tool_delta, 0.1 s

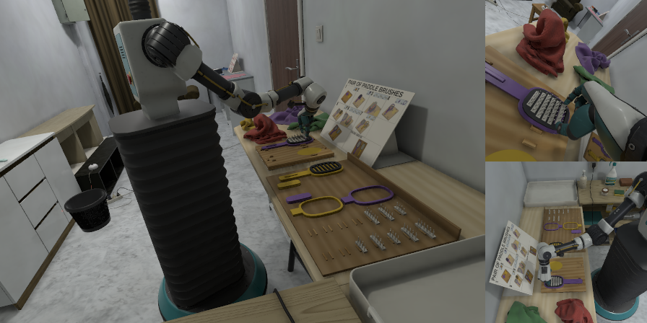R 232 458 1212, 1 100 0, -18 0 98, 26, tips 15 19 124, 15 74 125, 7 45 63, -10 43 56, -22 42 51. Base. Camera 525, -6 42 90, 99 14 0

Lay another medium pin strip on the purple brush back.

R499500503500500500485t501515498i502486498m500500500r500500500l500500500 B500500500
